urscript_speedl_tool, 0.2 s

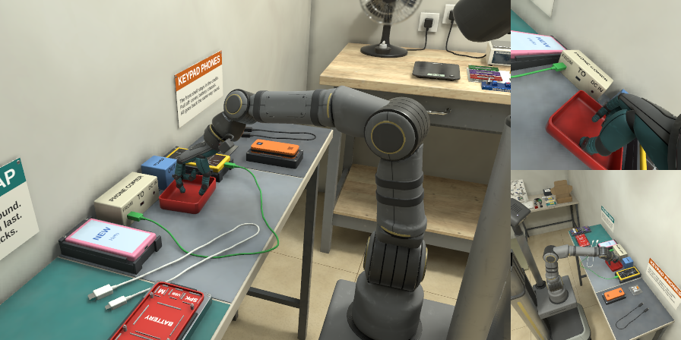R -136 500 865, -4 98 -17, -97 0 26, 19, tips 13 17 104, 13 61 105, 6 37 62. Base. Camera 1377, 0 46 89, 100 0 0

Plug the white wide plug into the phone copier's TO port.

speedl(in_tool([0.004, -0.059, 0.003, 0.00, 0.00, 0.00]), a=5)
rq_move(186)
set_thumb([0.000, 0.000, 0.000])
set_index([0.000, 0.000, 0.000])
set_middle([0.000, 0.000, 0.000])
set_base([0.000, 0.000, 0.00])
